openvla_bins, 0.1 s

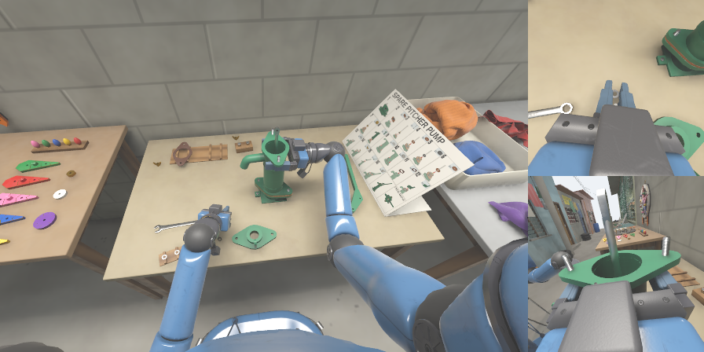R 10 -71 683, -99 3 -14, -11 -78 62, 94. L -146 122 771, 9 -17 98, 99 10 -7, 15. Base. Camera 716, 0 -63 -78

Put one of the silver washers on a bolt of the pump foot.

128 128 128 128 128 128 255 136 115 137 127 145 147 35 128 128 128
